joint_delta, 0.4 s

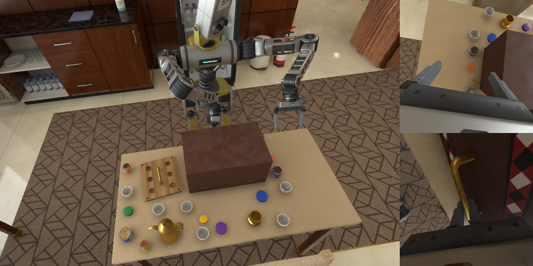R joints 100 -7 -133 120 -126 79 52, 344 -29 93, 57 -15 -81, 81 -1 58, 12. L joints 122 72 -123 117 -102 61 43, 474 314 258, 48 -4 -87, -9 -100 0, 110. Torso joints 448. Base. Camera 1144 -186 1105, -64 6 -77, 16 99 -5

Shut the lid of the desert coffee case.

R496500500494505497495495 B500500500
